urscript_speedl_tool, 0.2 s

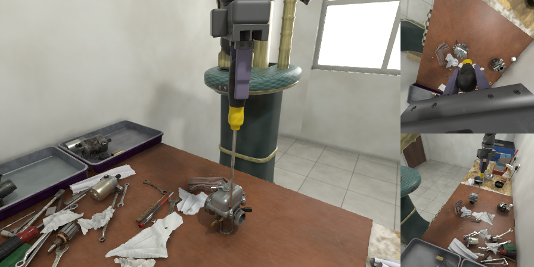R 60 91 381, -1 100 1, 5 1 -100, 33. Camera 437, -1 41 91, 100 3 0

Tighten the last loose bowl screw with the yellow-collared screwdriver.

speedl(in_tool([-0.005, 0.006, 0.000, 0.02, -0.01, 1.39]), a=5)
rq_move(201)
